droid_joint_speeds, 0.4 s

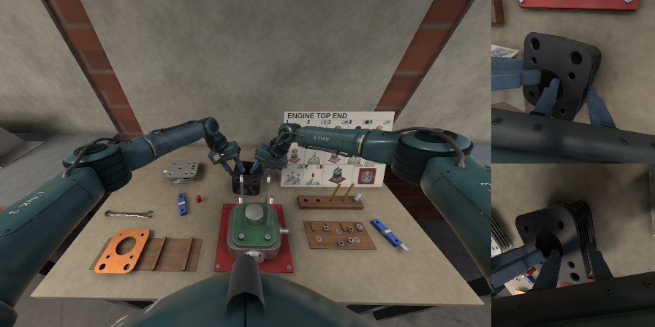R joints 86 22 -105 66 -67 54 -138, 579 -51 71, 6 44 -90, -11 -89 -44, 40. L joints 79 14 -90 49 108 -70 22, 590 36 71, -6 -44 -90, 11 89 -44, 42. Torso joints 351. Base. Head 0 41. Camera 113 0 527, 75 0 -66, 0 -100 0

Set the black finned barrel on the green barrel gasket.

[0.00, -0.03, 0.00, -0.02, 0.00, 0.00, 0.01, 0.70, 0.00, -0.03, 0.00, -0.03, 0.00, 0.00, 0.01, 0.70, 0.000, 0.000, 0.000, 0.000, 0.00, 0.00]
